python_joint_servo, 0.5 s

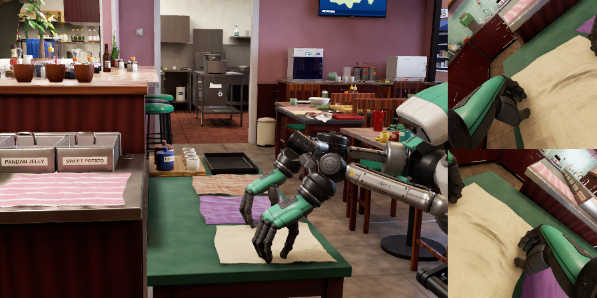R joints 124 17 -83 80 63 -79 65, 702 24 15, 2 7 -100, 100 0 2, 23, tips 15 29 124, 21 67 126, 4 65 125, -12 67 122, -27 69 109. L joints 124 53 -83 93 71 -71 44, 710 225 15, 4 -5 -100, -100 -1 -4, 22, tips 15 -29 124, 21 -66 125, 4 -67 125, -13 -68 122, -28 -69 109. Torso joints 33. Base. Camera 961 1243 432, -13 -97 -18, -99 13 2
right.servo_j([2.169, 0.302, -1.448, 1.395, 1.094, -1.387, 1.139])
right.gripper.move(0.023)
right.move_thumb(0.015, 0.029, 0.124)
right.move_index(0.021, 0.067, 0.126)
right.move_middle(0.004, 0.065, 0.125)
right.move_ring(-0.012, 0.067, 0.122)
right.move_little(-0.027, 0.069, 0.109)
left.servo_j([2.162, 0.920, -1.449, 1.618, 1.231, -1.238, 0.761])
left.gripper.move(0.022)
left.move_thumb(0.015, -0.029, 0.124)
left.move_index(0.021, -0.066, 0.125)
left.move_middle(0.004, -0.067, 0.125)
left.move_ring(-0.013, -0.068, 0.122)
left.move_little(-0.028, -0.069, 0.109)
torso.move(0.033)
base.move(0.000, 0.000, 0.000)

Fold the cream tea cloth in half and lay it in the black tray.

right.servo_j([2.170, 0.301, -1.447, 1.392, 1.096, -1.389, 1.135])
right.gripper.move(0.032)
right.move_thumb(0.015, 0.023, 0.125)
right.move_index(0.021, 0.067, 0.125)
right.move_middle(0.004, 0.071, 0.127)
right.move_ring(-0.012, 0.068, 0.122)
left.servo_j([2.163, 0.919, -1.448, 1.616, 1.232, -1.238, 0.759])
left.gripper.move(0.027)
left.move_thumb(0.015, -0.024, 0.125)
left.move_index(0.021, -0.067, 0.125)
left.move_little(-0.028, -0.070, 0.109)
